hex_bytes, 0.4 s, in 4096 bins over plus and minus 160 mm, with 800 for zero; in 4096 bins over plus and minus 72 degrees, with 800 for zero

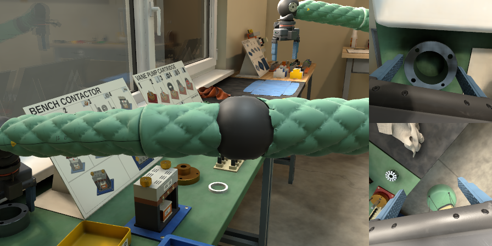R 438 193 1557, 0 100 0, 87 0 49, 110. L -418 452 714, -14 98 10, 56 0 83, 110. Camera 474, 0 30 95, 100 1 0

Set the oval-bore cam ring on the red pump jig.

80080280080080080000080780A8057FD7FD80037F
